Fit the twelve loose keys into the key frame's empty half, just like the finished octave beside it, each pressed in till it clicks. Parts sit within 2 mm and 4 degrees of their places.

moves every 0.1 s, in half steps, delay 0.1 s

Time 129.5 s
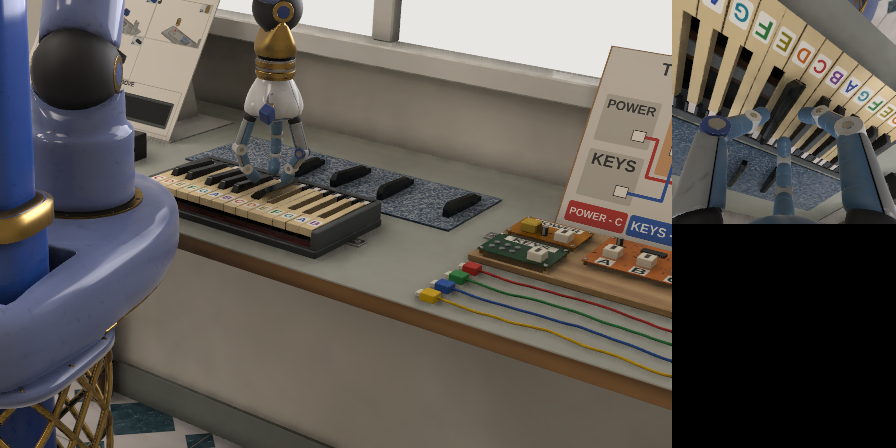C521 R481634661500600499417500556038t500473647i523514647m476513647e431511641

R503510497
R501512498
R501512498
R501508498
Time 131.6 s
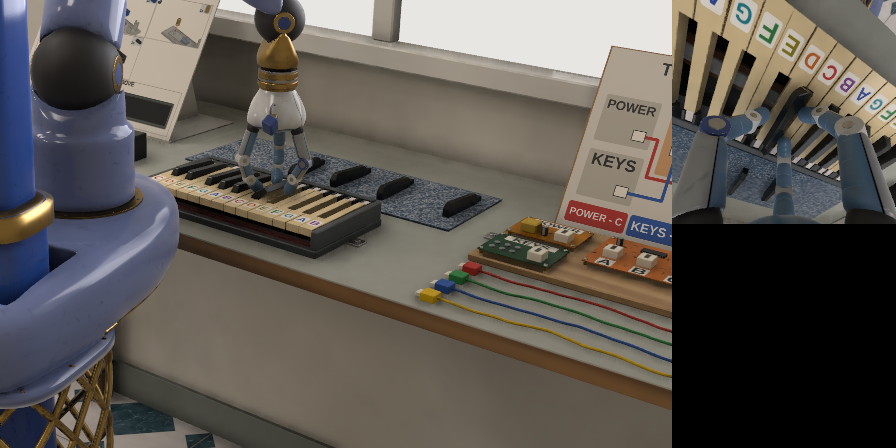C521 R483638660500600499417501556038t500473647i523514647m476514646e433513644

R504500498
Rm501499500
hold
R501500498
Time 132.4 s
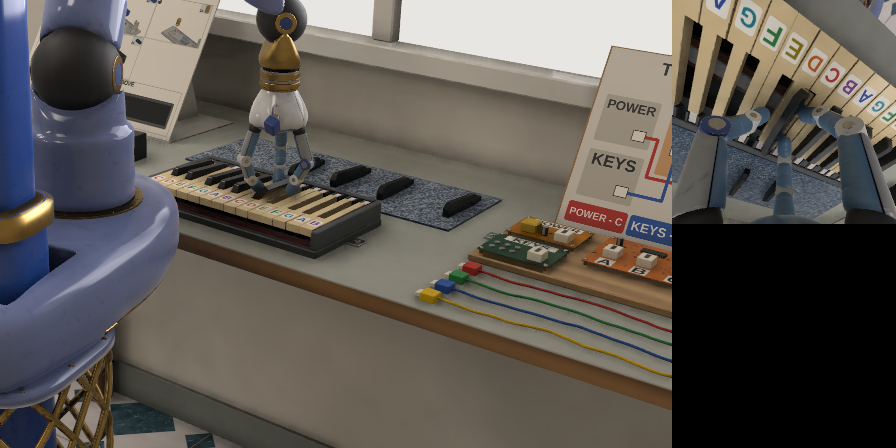C521 R483638659500600499417501556038t500473647i523514647m477514647e433513644

Rt500504501
Rt500504501
Rt500504501i500498500
Rt500504501
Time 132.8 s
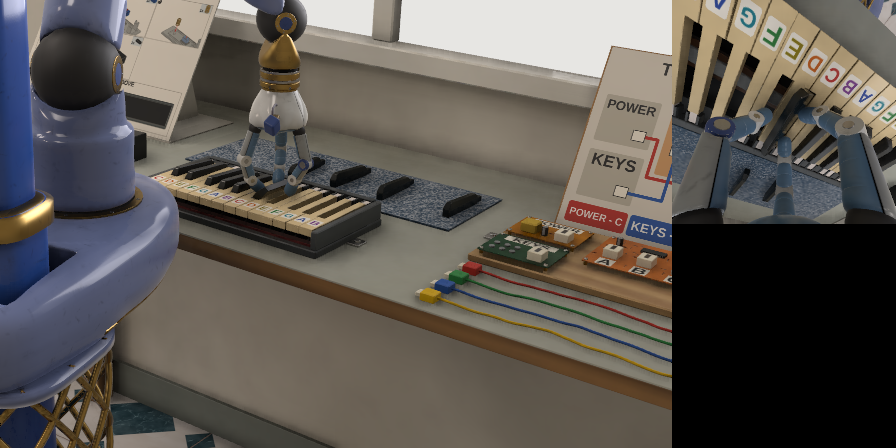C521 R483638659500600498417501556036t500476648i523514647m477514647e433513644

Rt500504500
Rt500506499
hold
hold
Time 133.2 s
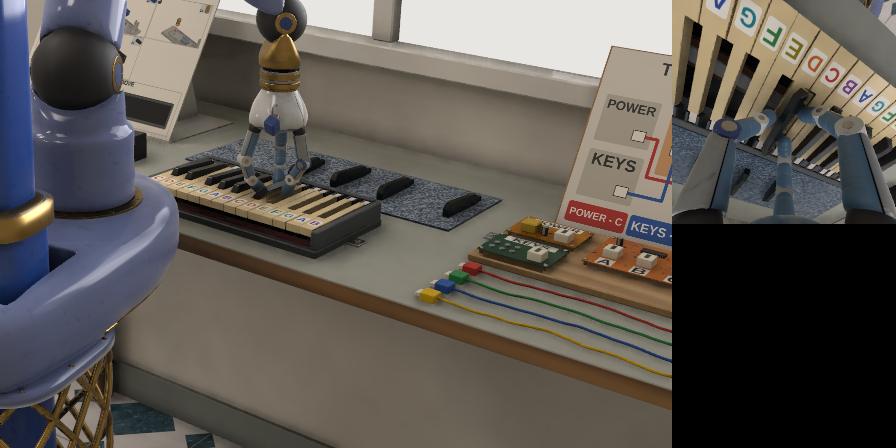C521 R483638659500600498417501556033t500482648i523514647m477514647e433513644

hold
hold
hold
hold
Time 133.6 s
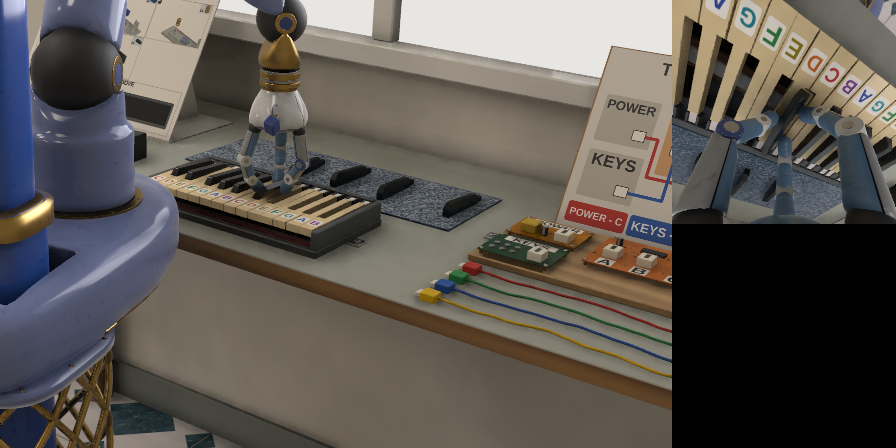C521 R483638659500600499417501556031t500484648i523514647m477515647e433513644

R500502500t500502500
R499502502t500503499
Rt500504499
R497502503
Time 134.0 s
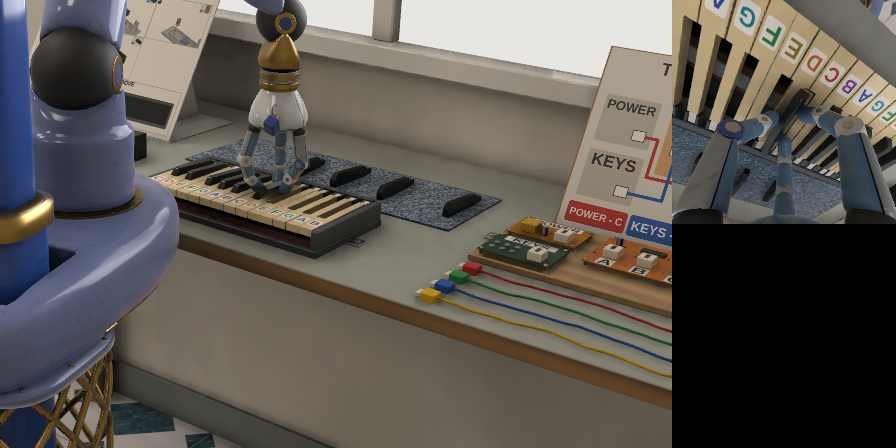C521 R483638659500600499417501556031t500485648i523514647m477514647e433513644

hold
R496500502
hold
R496502502
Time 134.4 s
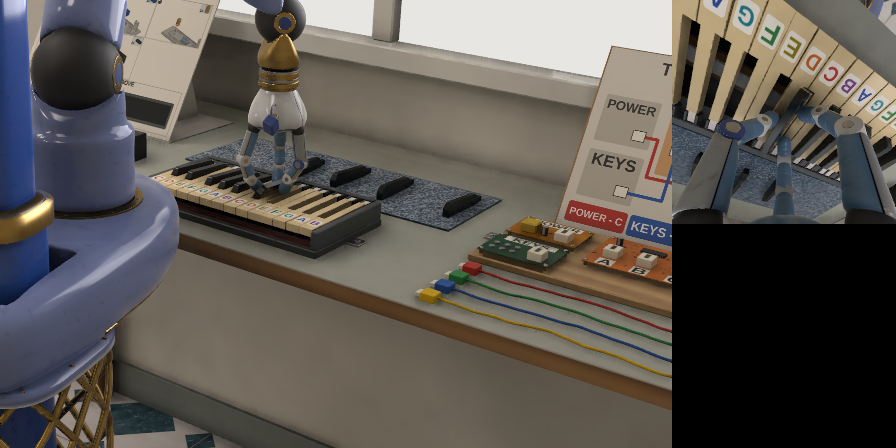C521 R483638659500600498417501556030t500484648i524513647m477514647e433513644

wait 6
R499500502
R499498502
R500498500
R500496500
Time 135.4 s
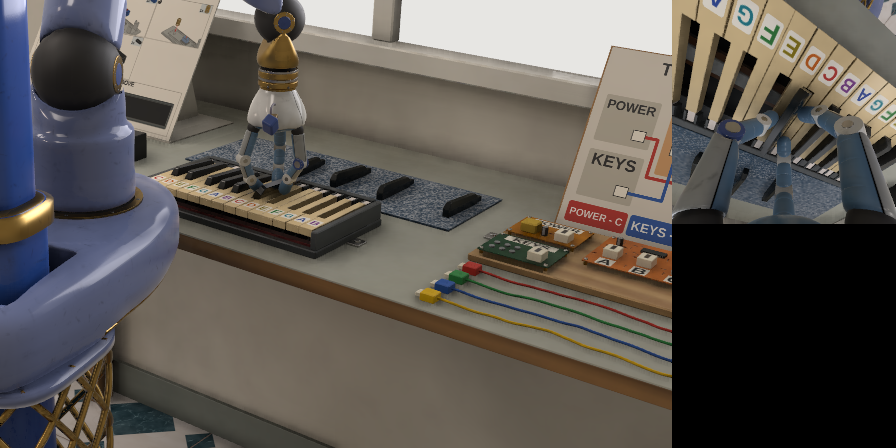C521 R483638659500600498417501556031t500484649i524513647m477513647e433513644

hold
hold
Rm500499500
Rt500501500i500498500
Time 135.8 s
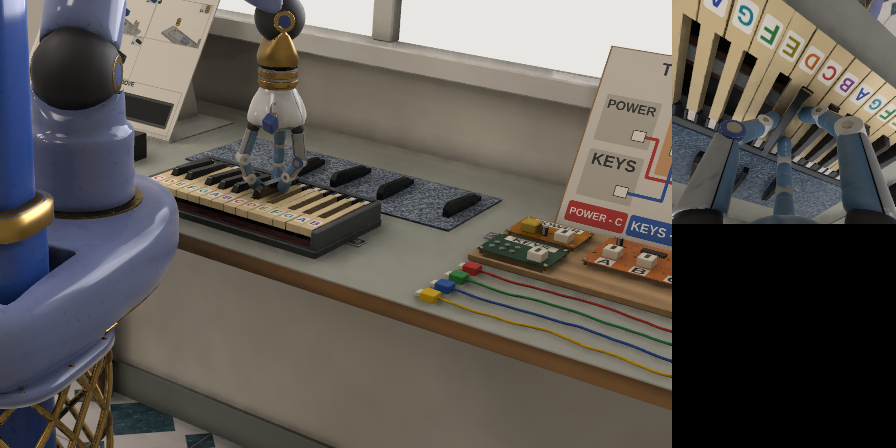C521 R483637660500600498417501556029t500486648i524513647m477514647e432512644

hold
R500498500
R499498502
hold
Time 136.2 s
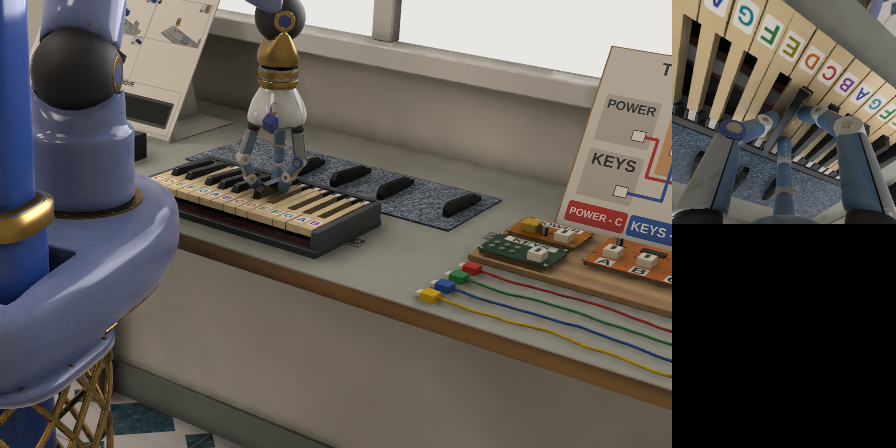C521 R483637660500600498417501556030t500486648i524513647m477514647e432512644

hold
R497500500
hold
hold
hold
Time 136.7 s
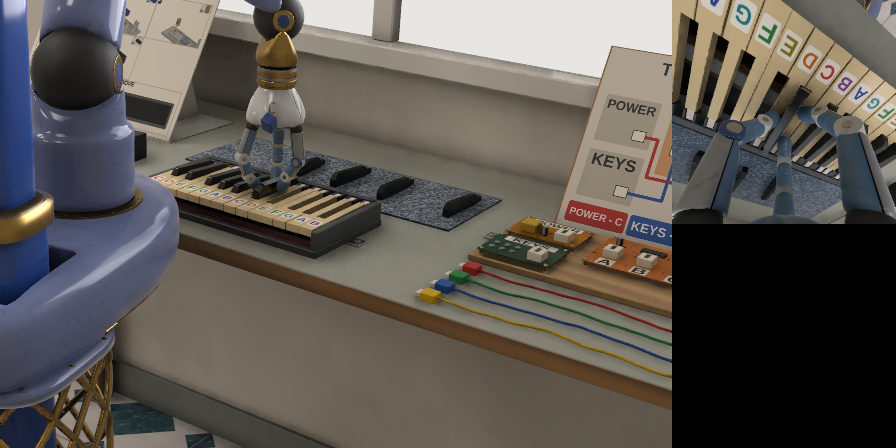C521 R482637660500600498417501556030t500486648i524513647m477514647e432512644

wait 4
R500500500500502500500
R503500500
R503500500500504500500
R501500498
hold
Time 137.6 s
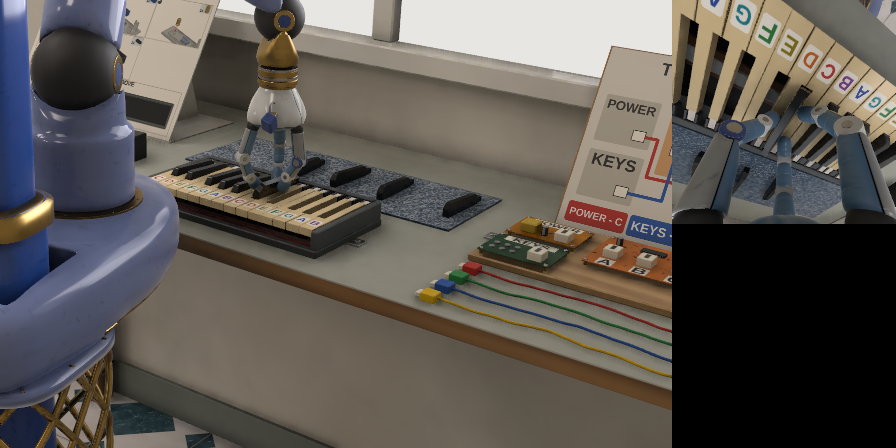C521 R483637660500600498418501557030t500486648i524513647m477514647e432512644

R500502500
hold
hold
hold
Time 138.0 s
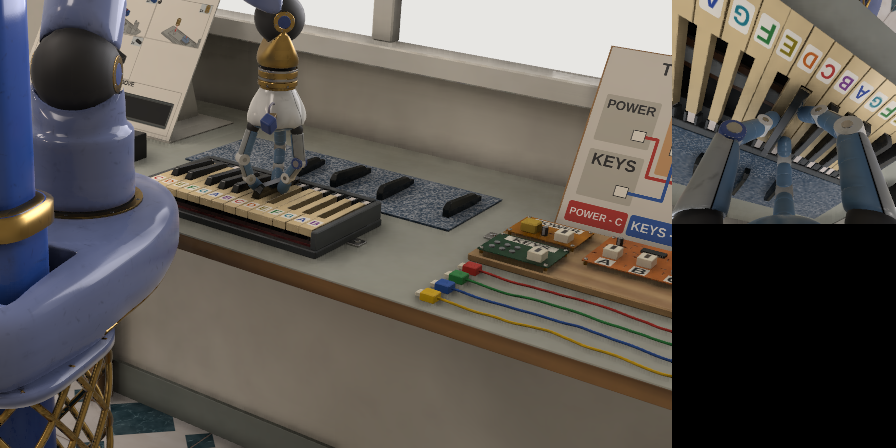C521 R483638660500600498418501558030t500486648i524513647m477514647e432513644

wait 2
Rt500505497i503502500m497502500
Rt500506496i503502499m497502499
Rt500507496
Rt500506497i504501499m496501499
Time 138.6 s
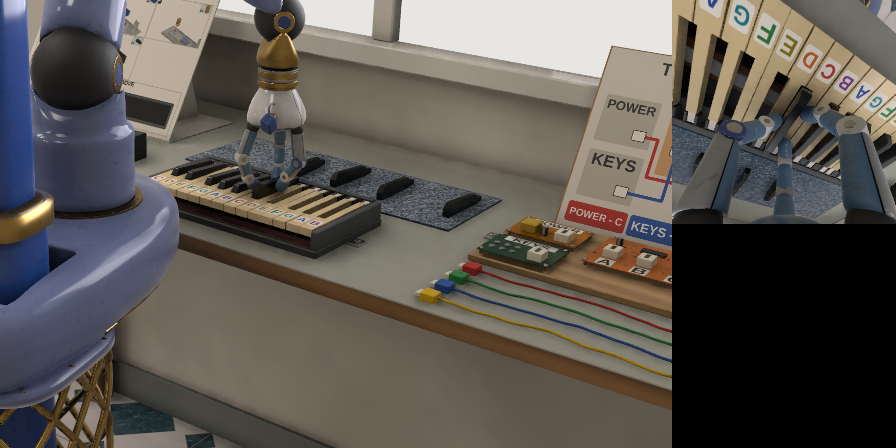C521 R483638660500600498418501558031t500489646i525515647m475516646e432513644

Rt500504499i506501500m494500500
Rt500501501i507500501m493500501
hold
hold
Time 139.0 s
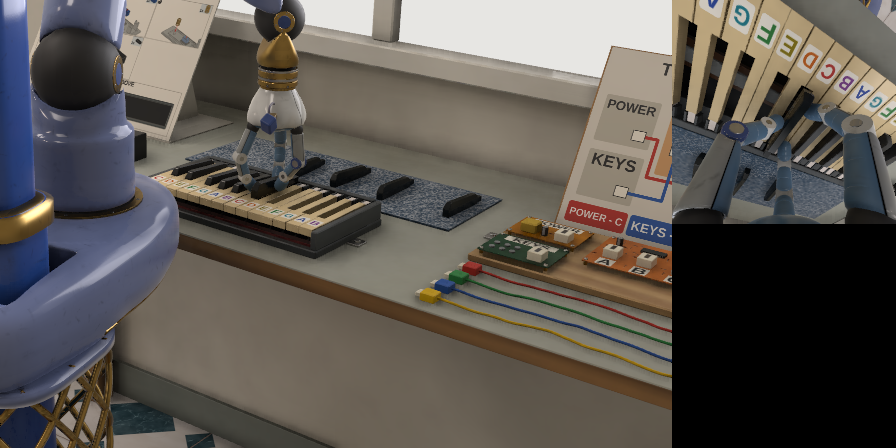C521 R483638660500600498418501558037t500491646i531517647m470517646e432513644

Rt500496501i496499501m504499501
Rt500495501i496500501m504501501
Rt500496500i495500501m505501501
Rt500499500i498500500m502500500
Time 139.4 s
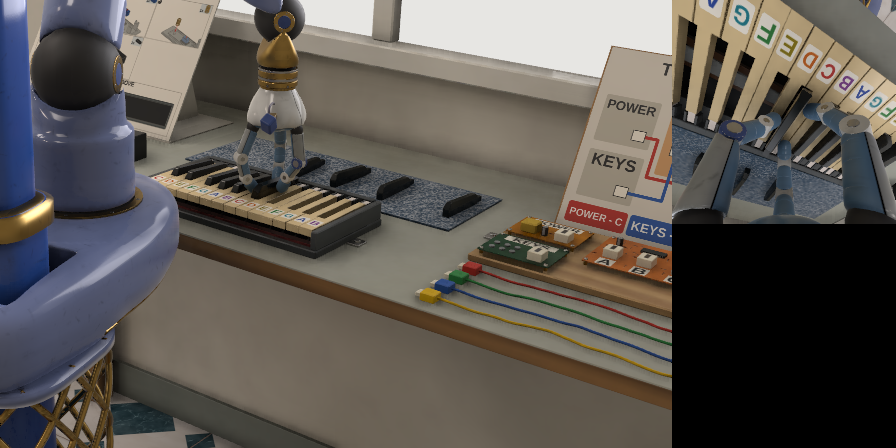C521 R483638660500600498418501558038t500486647i529516648m472518648e432513644

Rt500495499i489494498m509493499
Rt500493500i487493498m509492499
R499498502i491495499
R497498503t500497500i497498500
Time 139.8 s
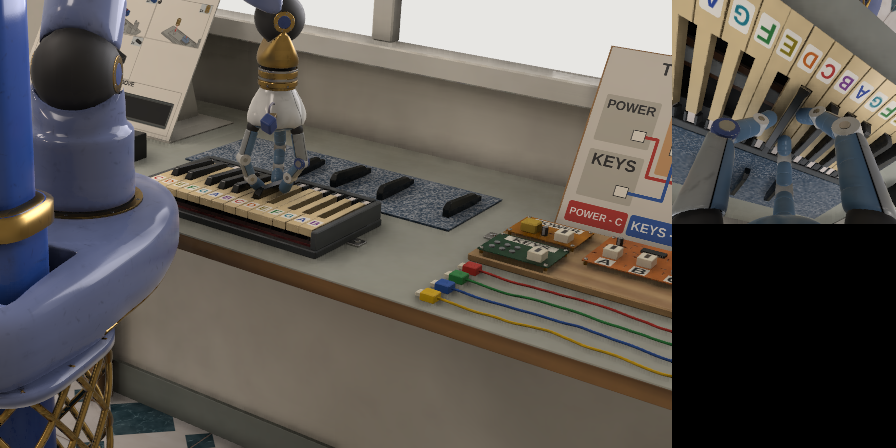C521 R483638660500600498418501558028t500481647i519511647m479512647e432513644

R496498505500498500500
R496498505
R496498505500498500500
R496498505
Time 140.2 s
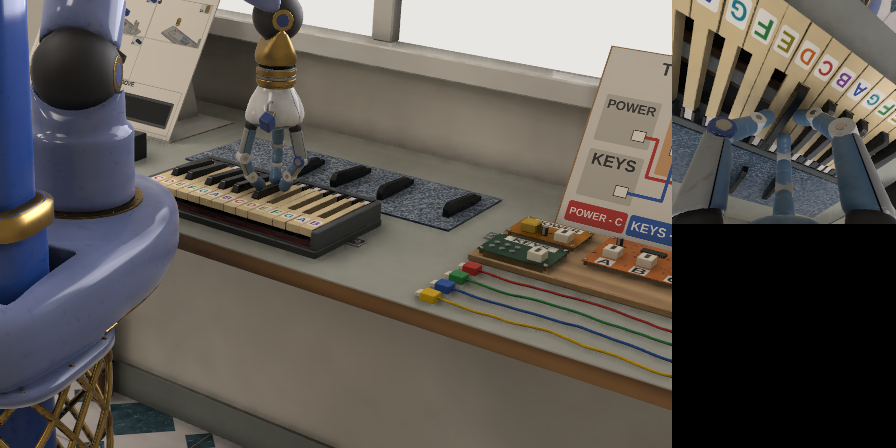C521 R482637661500600498418501557026t500479647i518510647m482510647e432512644

R495500503
hold
hold
R500500500502498501500
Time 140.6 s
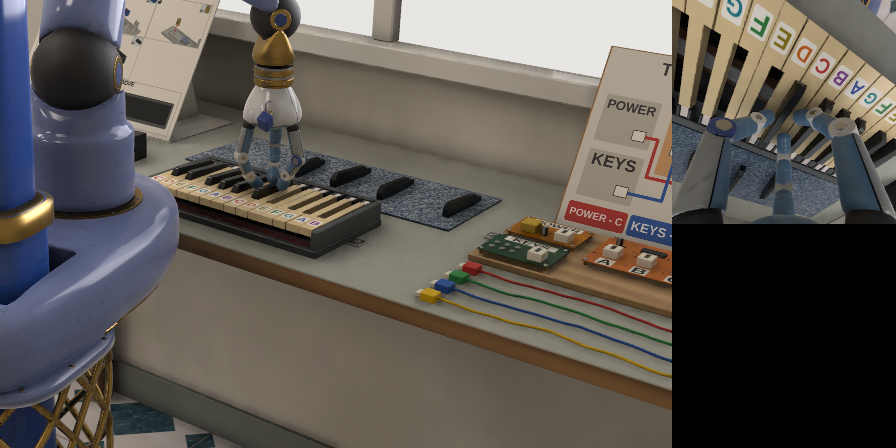C521 R481637661500600498417501556026t500479647i518510647m482510647e431512644

hold
R500498500500500500500
hold
hold
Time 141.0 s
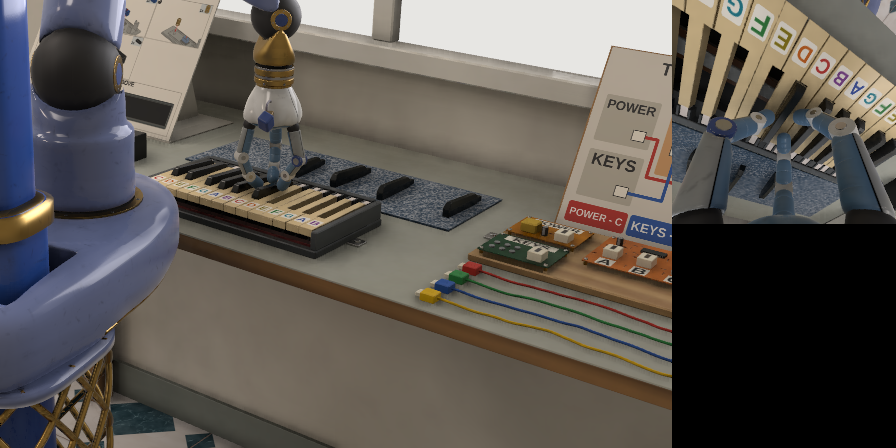C521 R481637661500600499417501556026t500479647i518510647m482510647e432512644

Rt500502500i498499500m502499500
Rt500505500i495497500m505498500
Rt500505500m505497500
Rt500505500i495497500m505497500
Rt500505500i495497500m505497500
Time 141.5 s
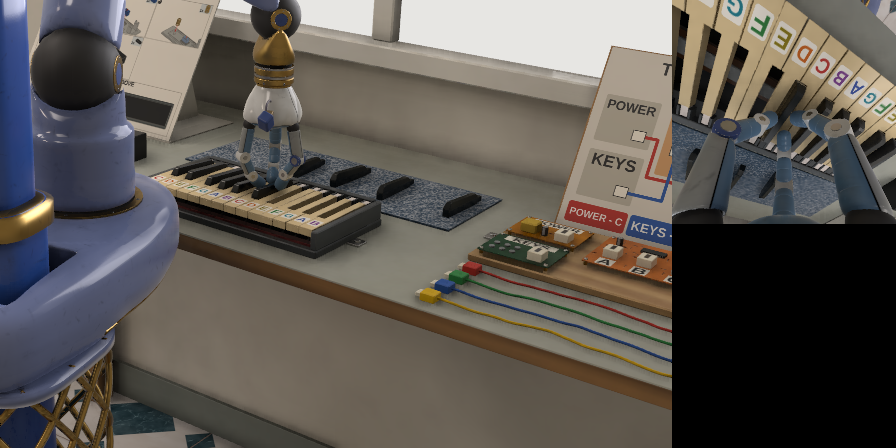C521 R481637661500600499417501556017t500483647i514508647m486508647e431512644

Rt500499500i495497500m505497500
Ri494497499m505497499
Rt500499499i494496499m506496499
Ri494496499m505497499
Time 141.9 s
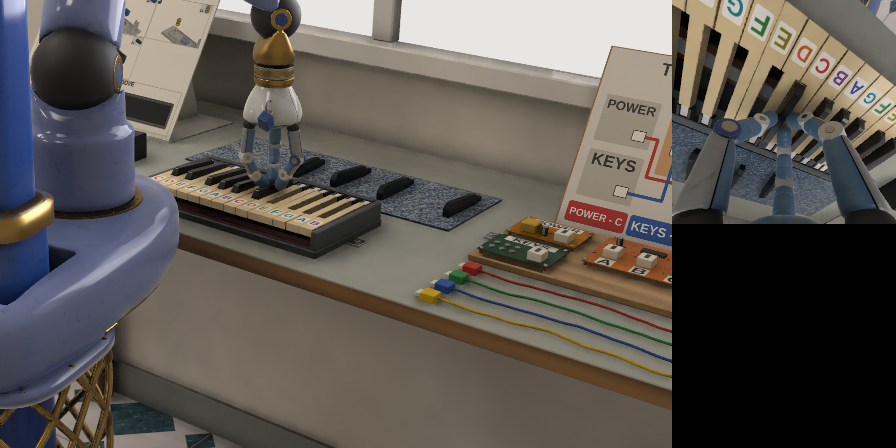C521 R481637661500600499417501556010t500482647i509506647m491506647e431512644

Rm505497499
Rt500508496i491495494m508495494
Rt500517492i481489485m518489486
Rt500525487i473484476m527485477
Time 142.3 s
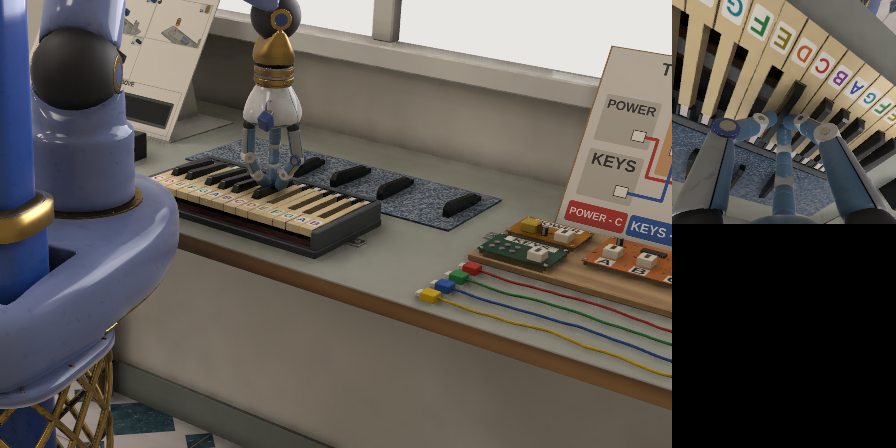C521 R481637661500600499417501556005t500483646i506504647m494504646e431512644

R500498500499500502500t500524487
R503494500i474484477
R503490500495500503500
R503486500492500503500
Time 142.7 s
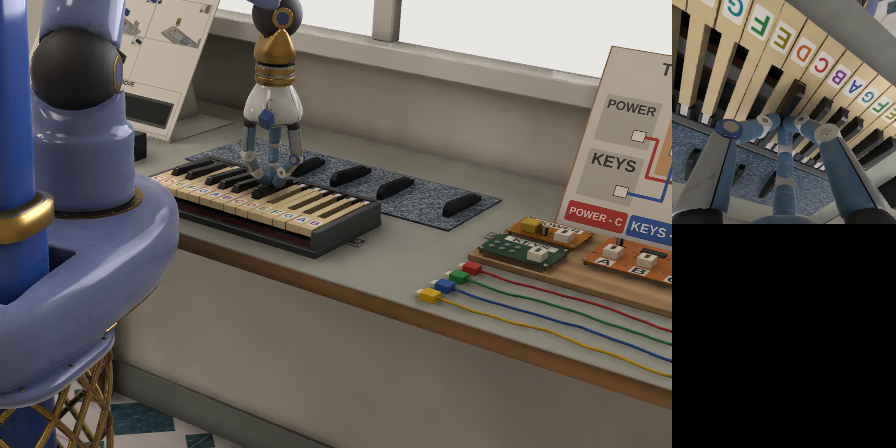C521 R481636661499600498417500556002t500487645i505505646m495505646e431512644

R503486500490500505500i474483477
R503488500489500506500m526483478
R502492501492500506500t500514493i478485482m522486483
R500494500495500503500t500510495i482488487m517488487
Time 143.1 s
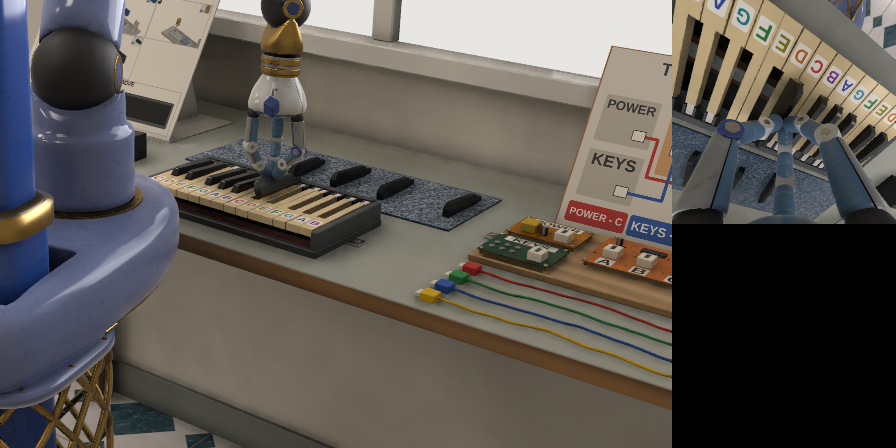C521 R481634661495599491417501556000t500490644i505505646m495505646e431514646

Rt500506497i487491491m512491491
R500500500t500501499i493494495m507494495
Rt500501500i494495496m506495496
Ri492497496m507498496
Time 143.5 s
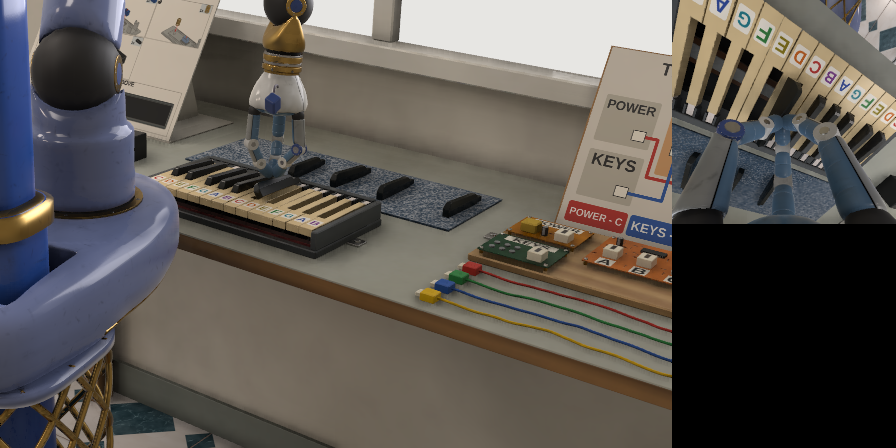C521 R481633661494599489417501556000t500489644i506501646m494501645e431514647

Rt500496502i499502500m500502501
Rt500501502i498501501m503501501
hold
Rt500504501
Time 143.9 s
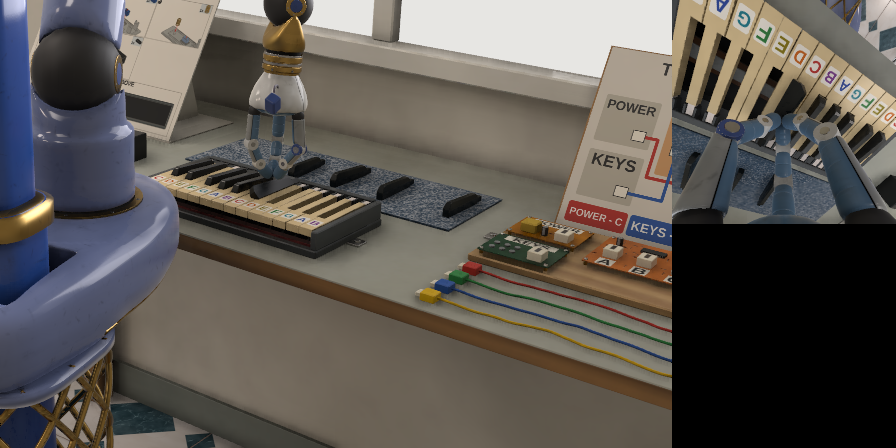C521 R481633661494599489417501556002t500488646i507503647m493503647e431514647

R500500500501500498500t500496500i506505499m494505499
R498500499504500498500t500490500i511507499m489507499
R500500497507500495500t500485500i515509499m484509499
R500500497508500494500t500488500i513507500m487507500
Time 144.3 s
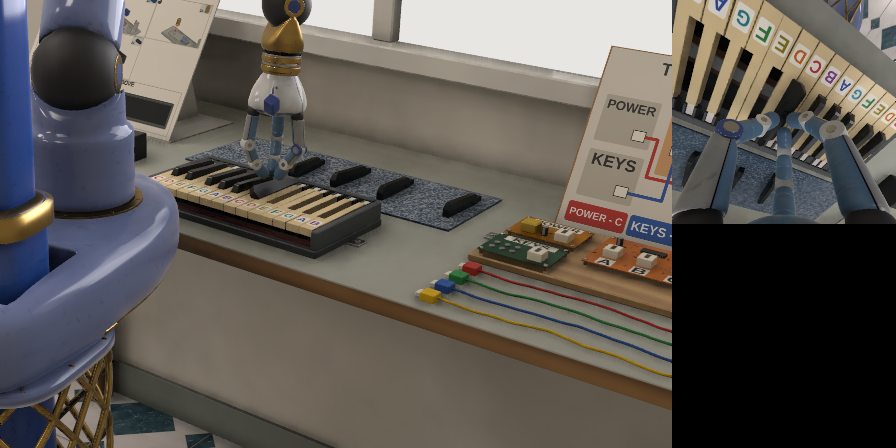C521 R481633661495599491417501556015t500483647i513507647m487507646e431514646

R497500497510500495500i508505500m492505500
R497502497510500495500
R500500497507500495500
hold
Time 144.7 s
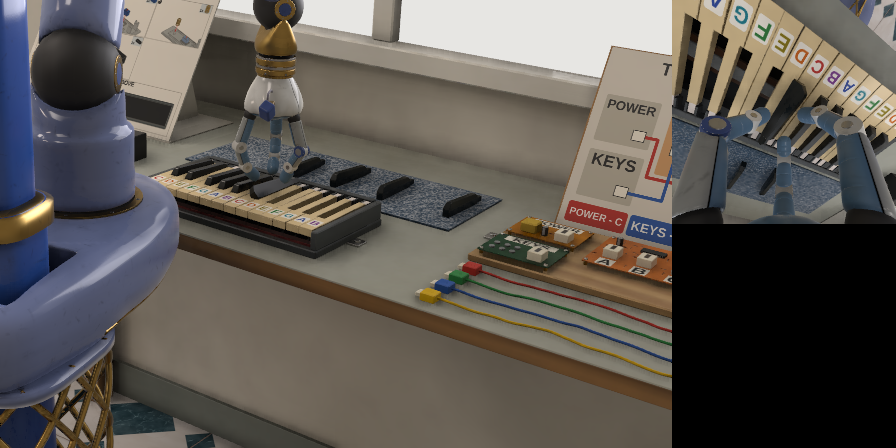C521 R481634661499600498417500556037t500473647i523513647m477513646e430511642

R500500500
hold
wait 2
R499502502
R497504503
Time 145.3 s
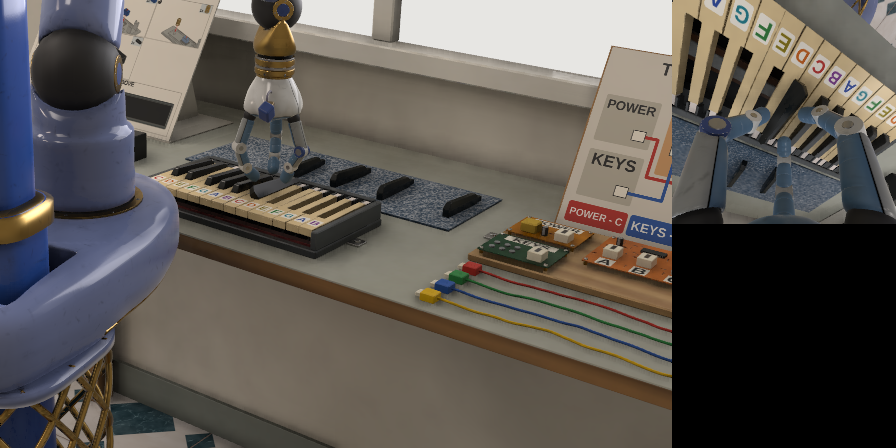C521 R481634661500600498417501556038t500473647i523514647m477514646e430510641

R495508503
R496510502
R499510502
R500510500
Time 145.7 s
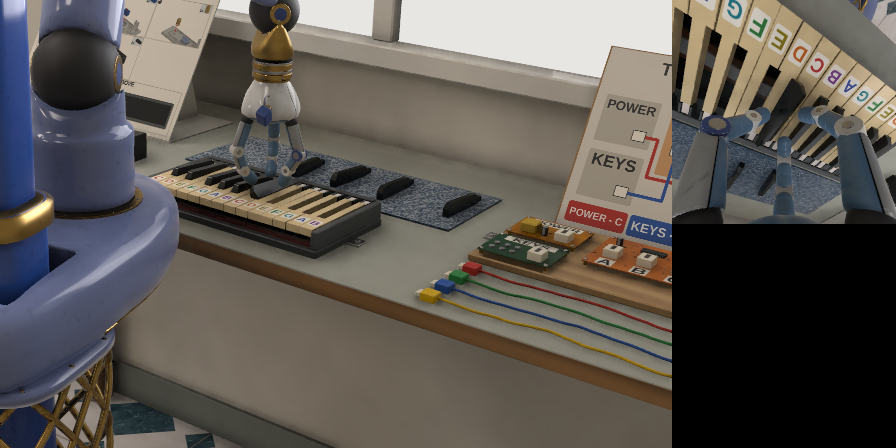C521 R480636661500600498417501556038t500473647i523514647m477514646e431511642

R500510500
R500508500
R500506500
hold
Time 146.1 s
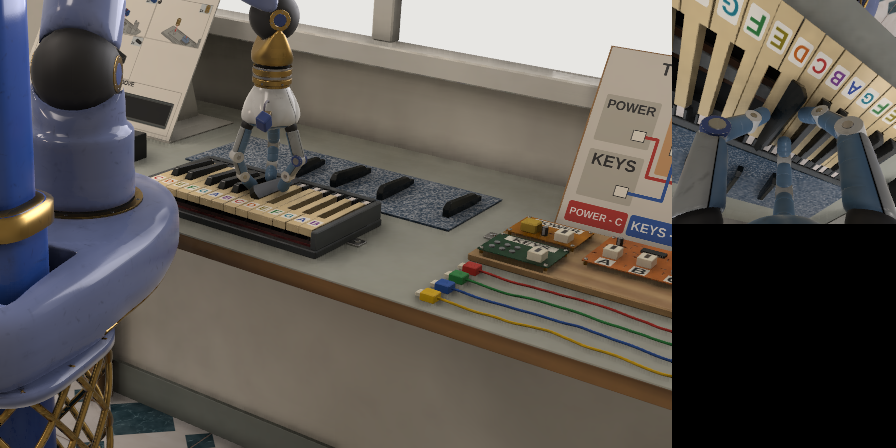C521 R480638661500600498417501556038t500473647i523514647m477514646e432512644

R500500500
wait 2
Rt500508502
hold
Rt500509502
Rt500509501
